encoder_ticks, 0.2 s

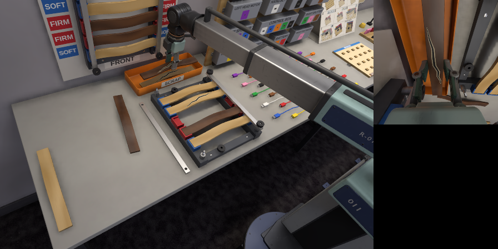R joints 78 87 213 213 -1 -83 98, 231 -883 852, 1 -7 -100, -7 100 -7, 35. Torso joints 638. Base. Camera 726 -148 1517, -43 -47 -77, -84 53 14
2939,3036,213,213,2042,1108,3162,35,638,0,0,2048

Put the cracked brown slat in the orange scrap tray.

2939,3031,213,213,2042,1119,3161,0,638,0,0,2048
